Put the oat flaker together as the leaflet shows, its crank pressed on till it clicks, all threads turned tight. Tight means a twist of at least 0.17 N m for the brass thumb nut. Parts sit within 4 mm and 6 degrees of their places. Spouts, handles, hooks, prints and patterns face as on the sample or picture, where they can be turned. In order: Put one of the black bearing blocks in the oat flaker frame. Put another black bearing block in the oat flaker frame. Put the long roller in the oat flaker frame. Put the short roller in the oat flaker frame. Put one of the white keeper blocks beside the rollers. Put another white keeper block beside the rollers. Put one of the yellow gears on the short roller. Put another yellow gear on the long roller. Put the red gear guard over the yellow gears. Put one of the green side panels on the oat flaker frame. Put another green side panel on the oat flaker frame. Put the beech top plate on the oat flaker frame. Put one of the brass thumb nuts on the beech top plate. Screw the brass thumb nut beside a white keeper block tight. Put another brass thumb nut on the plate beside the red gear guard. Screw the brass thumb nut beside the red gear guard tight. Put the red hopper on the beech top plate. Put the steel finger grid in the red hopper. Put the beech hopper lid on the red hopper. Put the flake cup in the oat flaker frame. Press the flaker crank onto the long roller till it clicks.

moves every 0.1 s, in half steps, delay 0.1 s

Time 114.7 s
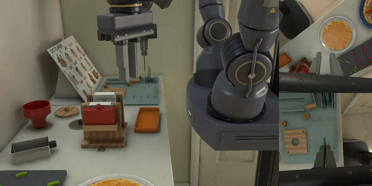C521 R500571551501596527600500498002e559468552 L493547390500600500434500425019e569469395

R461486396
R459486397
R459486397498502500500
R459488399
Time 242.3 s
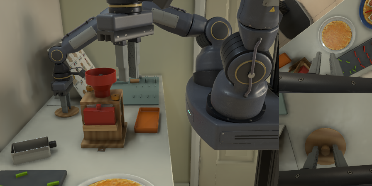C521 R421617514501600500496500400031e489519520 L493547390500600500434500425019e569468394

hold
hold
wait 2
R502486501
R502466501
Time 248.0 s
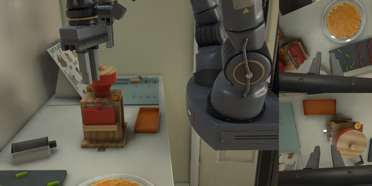C521 R475548489501600499497499400025e542467524 L466555410504600501461502408019e537471401

R539492610 L422542562500462498500
R540494608 L424546559501462498500
R539496612 L422552560501462496500
R538498608 L427554557499464496500
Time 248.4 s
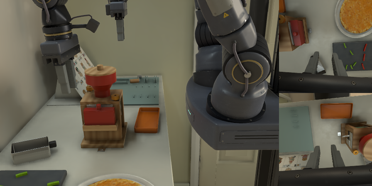C521 R483547512501600499497499400025e553465539 L449565423507600502488503401030e518478410

R538498608502500501500 L431558556499462496500
R541498610 L434566553499462496500
R541500610 L438574550499462496500
R539502610 L445582546497462497500
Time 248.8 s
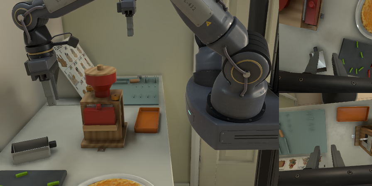C521 R491547535500600500497500400025e565467550 L435579434510599503515502401030e501491420

R539502610500500500500 L454590540497464497500
R538502606 L469594532498472499500
R536502598 L482590521500482500500
R527502572 L494568510500490500500
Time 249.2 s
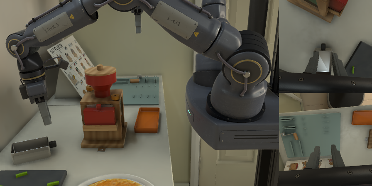C521 R498548557500600499497499400025e574469556 L428598441512599504535499406030e491506427

R519502545 L500546502
R509500520 L504522499
hold
hold
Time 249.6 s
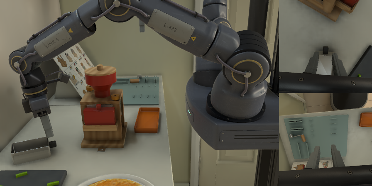C521 R500548563500600499497499400025e576469557 L428605442512599504537499407030e489509427

hold
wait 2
R503498495
hold
R501498496
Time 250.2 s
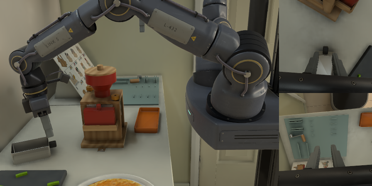C521 R500548563500600500497500400025e576469557 L428605442512599504537499407030e489509427

hold
L501498498
hold
L504502499
L506510501
